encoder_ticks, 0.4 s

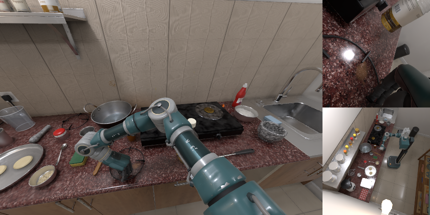R joints 91 0 -113 80 -71 104 -5, 424 47 877, -26 8 -96, -24 -97 -2, 0, tips 16 39 124, 22 53 126, 4 53 124, -13 47 121, -28 50 109. Torso joints 691. Base. Head -21 35. Camera 137 -33 1430, 76 -29 -58, -36 -93 0
3087,2053,763,2956,1243,3231,1995,0,16,39,124,22,53,126,4,53,124,-13,47,121,-28,50,109,691,0,0,2048,1808,2446

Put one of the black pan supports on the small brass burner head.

3134,2062,780,2980,1282,3253,2002,0,17,58,116,20,39,120,4,50,122,-12,45,120,-28,49,109,691,0,0,2048,1810,2446
